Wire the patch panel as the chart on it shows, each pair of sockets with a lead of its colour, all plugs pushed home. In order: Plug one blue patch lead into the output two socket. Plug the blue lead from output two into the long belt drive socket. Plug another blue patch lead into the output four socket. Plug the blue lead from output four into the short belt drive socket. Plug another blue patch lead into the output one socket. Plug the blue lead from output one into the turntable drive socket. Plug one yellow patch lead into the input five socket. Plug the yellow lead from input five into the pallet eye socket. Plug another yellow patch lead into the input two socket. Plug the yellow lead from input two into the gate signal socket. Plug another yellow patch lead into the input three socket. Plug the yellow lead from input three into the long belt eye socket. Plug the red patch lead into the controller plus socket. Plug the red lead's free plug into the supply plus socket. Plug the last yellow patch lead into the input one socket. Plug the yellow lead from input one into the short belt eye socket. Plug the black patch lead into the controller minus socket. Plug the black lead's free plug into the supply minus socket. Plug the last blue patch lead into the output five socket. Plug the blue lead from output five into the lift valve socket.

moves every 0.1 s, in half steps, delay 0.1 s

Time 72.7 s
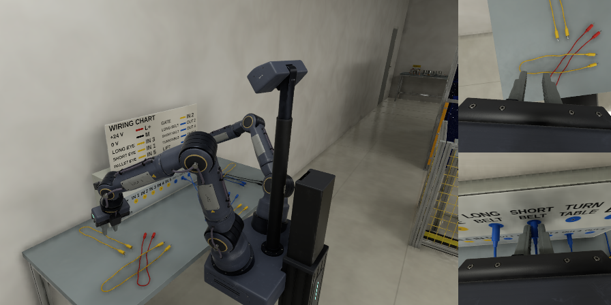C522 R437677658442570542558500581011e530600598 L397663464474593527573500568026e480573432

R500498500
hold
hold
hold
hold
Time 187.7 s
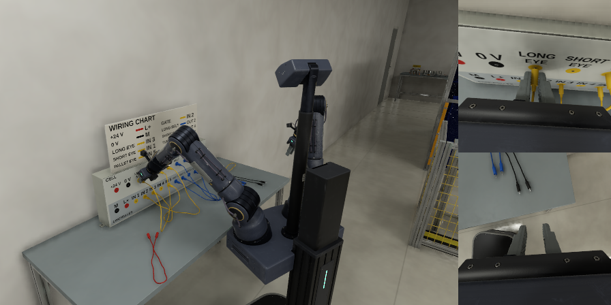C522 R591662657473593526569500572026e596570574 L388677589443571541558500581012e457593510

L486496510
hold
hold
L492496504
L497498501503500503514
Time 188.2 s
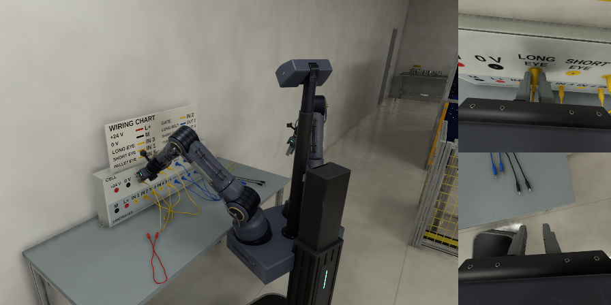C522 R591662657473593526569500572026e596570574 L388677589442570541558500581012e458593511

L498498499
hold
hold
hold
hold
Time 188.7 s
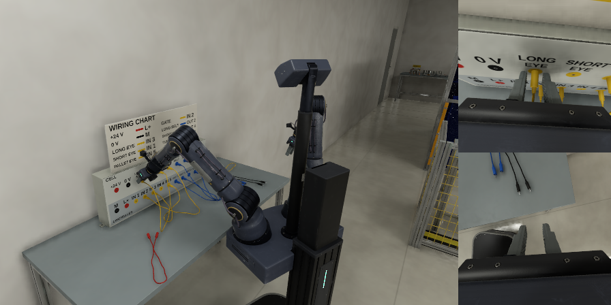C522 R591662657473593526569500572026e596570574 L387677590441569542558500582026e458592511

L505494498
L512484491
L523472485
L538462471
L552458461
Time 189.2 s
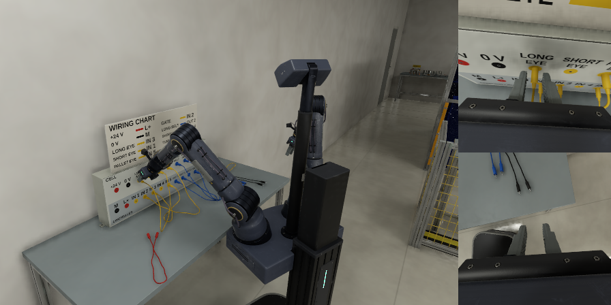C522 R591662657473593526569500572026e596570574 L391672587441569542558500581026e462588507

L552472451500504500500
L549492441500508500500
L535518432500512500500
L525536430500516500500
L519548430499516497500
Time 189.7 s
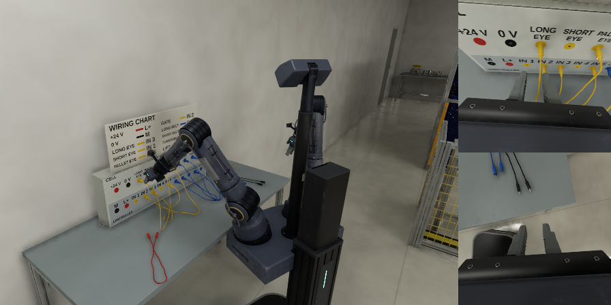C522 R591662657473593526569500572026e596570574 L402672572444569547564500577026e471581497

L517548436499516497500
L514546443498516499500
L513546441500516500500e471532428
L514546439500516500500e476536425
L515548435500518500500
